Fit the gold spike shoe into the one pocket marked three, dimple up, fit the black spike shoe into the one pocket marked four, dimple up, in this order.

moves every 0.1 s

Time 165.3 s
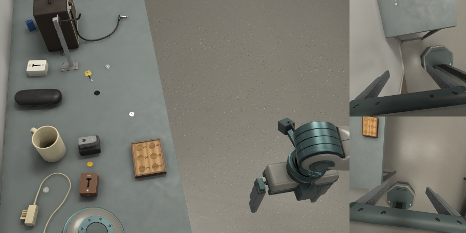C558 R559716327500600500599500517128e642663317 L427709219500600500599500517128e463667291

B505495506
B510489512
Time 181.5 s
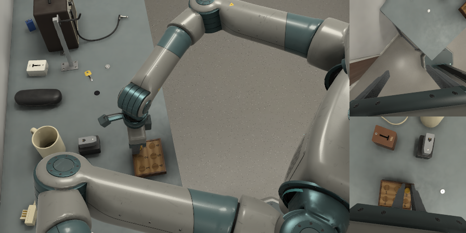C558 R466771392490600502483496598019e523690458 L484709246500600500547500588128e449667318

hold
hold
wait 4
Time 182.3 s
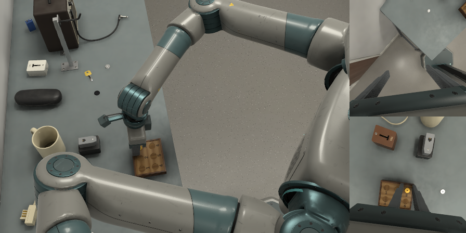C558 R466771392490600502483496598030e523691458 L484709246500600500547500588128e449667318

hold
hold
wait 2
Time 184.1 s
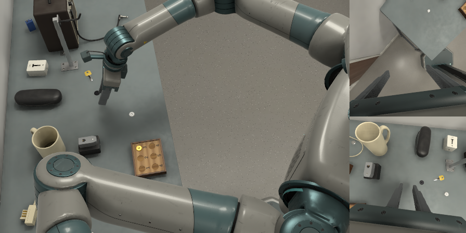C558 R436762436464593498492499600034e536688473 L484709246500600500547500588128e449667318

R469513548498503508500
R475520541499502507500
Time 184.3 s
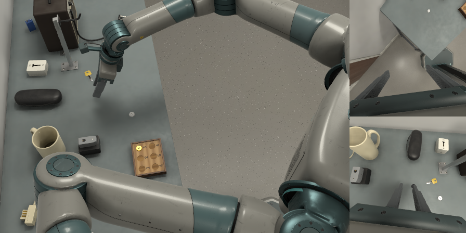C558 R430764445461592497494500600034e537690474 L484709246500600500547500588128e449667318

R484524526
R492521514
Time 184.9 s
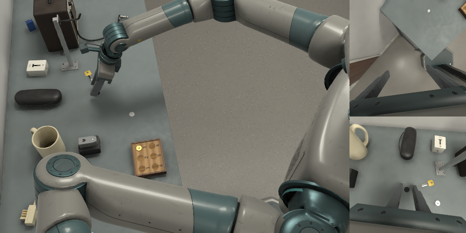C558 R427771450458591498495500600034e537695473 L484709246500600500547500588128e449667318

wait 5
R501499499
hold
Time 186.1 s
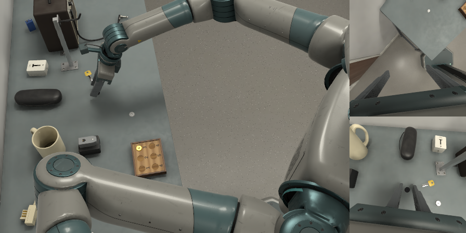C558 R427771449458591498495500600034e537695472 L484709246500600500547500588128e449667318

R501505500
R501505501
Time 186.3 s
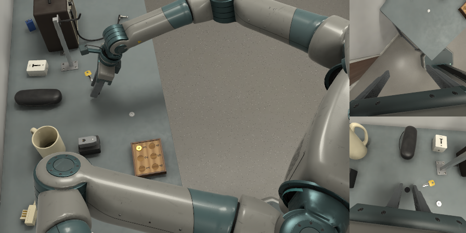C558 R427772449458591498495500600034e537695472 L484709246500600500547500588128e449667318

R500504500
R500503500
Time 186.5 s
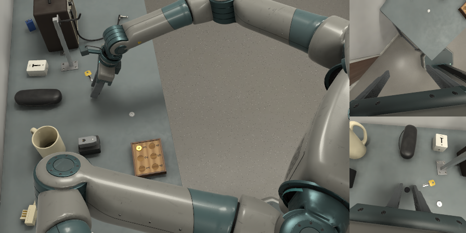C558 R427773450458591498495500600034e537696472 L484709246500600500547500588128e449667318

R501502500
R501502500
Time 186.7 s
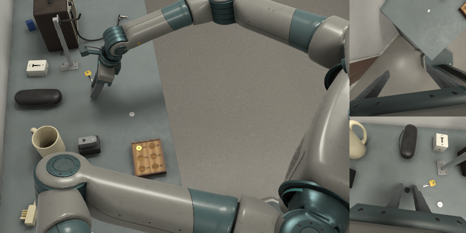C558 R426774450458591498495500600034e537696472 L484709246500600500547500588128e449667318

R502502500
R501502500
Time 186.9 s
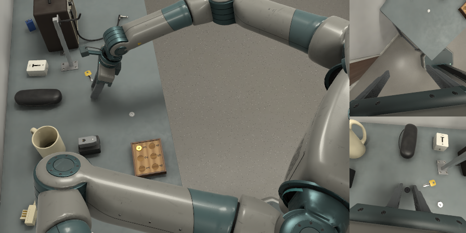C558 R427775450458591498495500600034e537697472 L484709246500600500547500588128e449667318

R501502500
R501502500
R501499500
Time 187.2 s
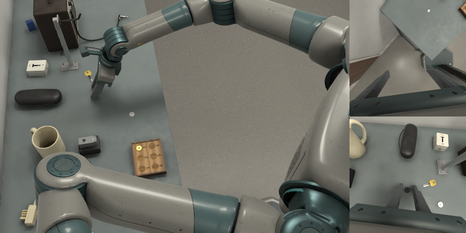C558 R427775450457590498495500600034e537697472 L484709246500600500547500588128e449667318

hold
hold
hold
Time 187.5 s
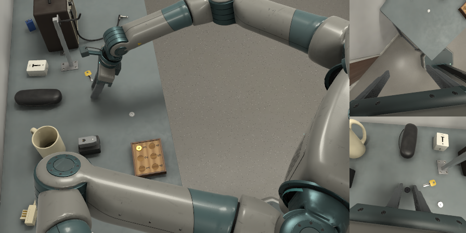C558 R427775450458591498495500600034e537697472 L484709246500600500547500588128e449667318

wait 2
R501499500500500500482
hold
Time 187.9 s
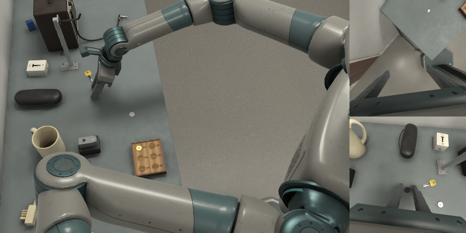C558 R427775450458591498495500600024e537697472 L484709246500600500547500588128e449667318

hold
hold
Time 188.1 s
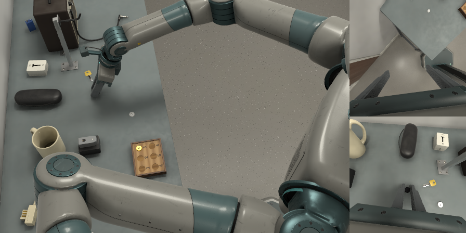C558 R426775450458591498495500600019e537697471 L484709246500600500547500588128e449667318

hold
hold
R502491500
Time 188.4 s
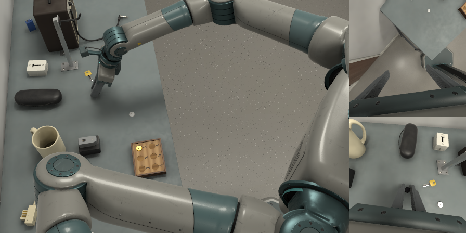C558 R426775450458591498495500600019e536697471 L484709246500600500547500588128e449667318

R503483498
R510472488500499499500
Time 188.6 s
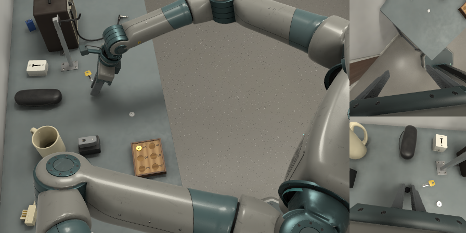C558 R427772449458591498495500600019e537696472 L484709246500600500547500588128e449667318

R519467475500499496500
R530470460500498493500
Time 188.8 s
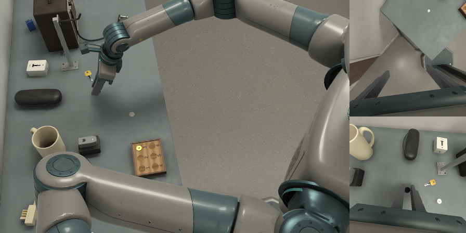C558 R430766445459591498494500600019e537693473 L484709246500600500547500588128e449667318

R537477451499498491500
R542487445499497490500
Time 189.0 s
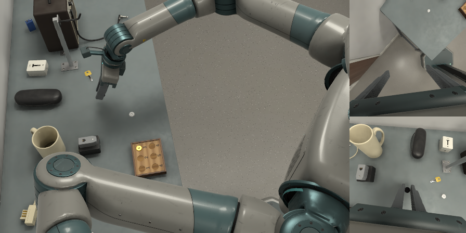C558 R436763437464593497493500600019e537689474 L484709246500600500547500588128e449667318

R544492442499497489500
R545496441499497489500
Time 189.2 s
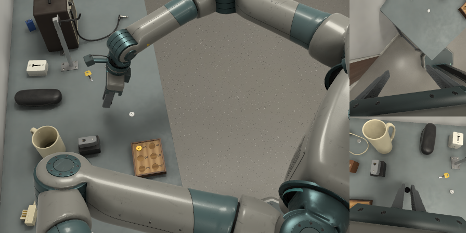C558 R443762427469595496491501600019e537688474 L484709246500600500547500588128e449667318

R545498440499497489500
R545498440499497489500
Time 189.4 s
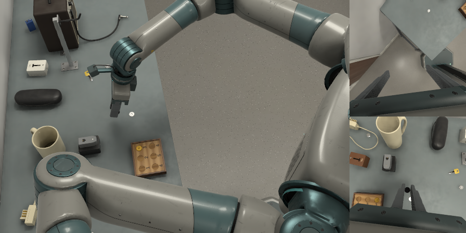C558 R450761417475597495490502599019e535687472 L484709246500600500547500588128e449667318

R545498440499497489500
R545498441499497489500
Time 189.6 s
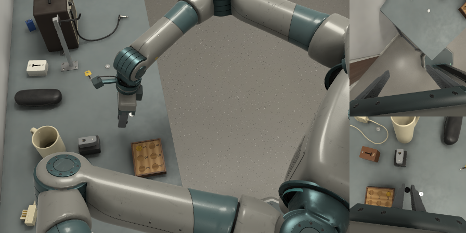C558 R457761408480598495488503599019e533686470 L484709246500600500547500588128e449667318

R545498440499497489500
R545499441500497489500
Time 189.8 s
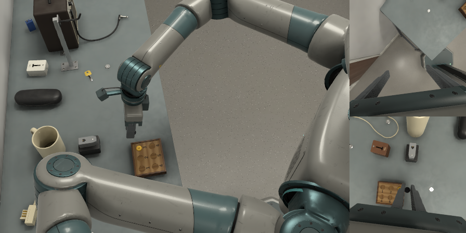C558 R462761400485599494487504599019e530686467 L484709246500600500547500588128e449667318

R544501441500497490500
R542506445500497491500
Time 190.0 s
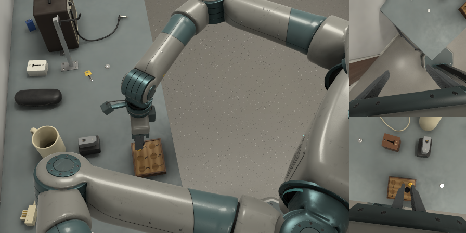C558 R469761390491599494486504599019e526686462 L484709246500600500547500588128e449667318

R538512450499498493500
R528517464499499495500
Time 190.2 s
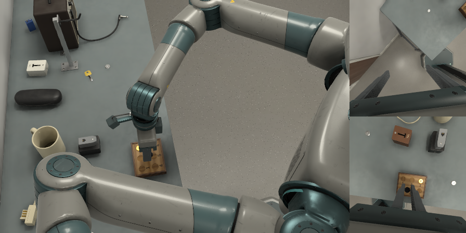C558 R476763381495600494485505599019e523688458 L484709246500600500547500588128e449667318

R517518480
R508513492
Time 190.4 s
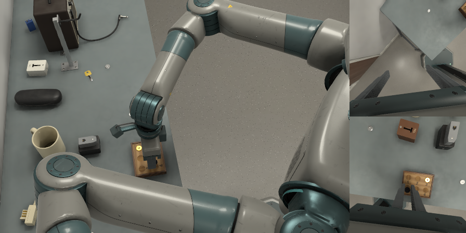C558 R480766377498600494485506599019e522690455 L484709246500600500547500588128e449667318

hold
hold
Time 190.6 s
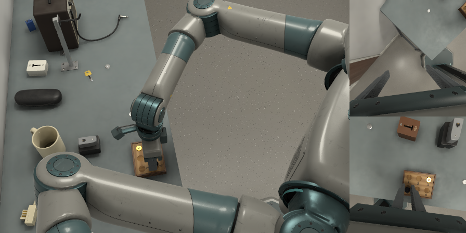C558 R480768376498600494485506599019e522692455 L484709246500600500547500588128e449667318

hold
R501499500
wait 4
R501499501
hold
hold
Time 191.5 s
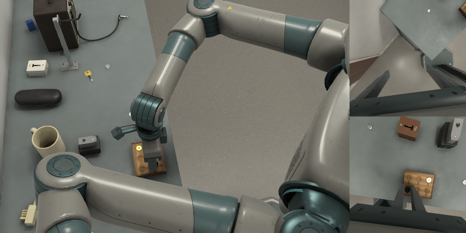C558 R480768376498600493485506599019e522692455 L484709246500600500547500588128e449667318

R501502501
R500505501
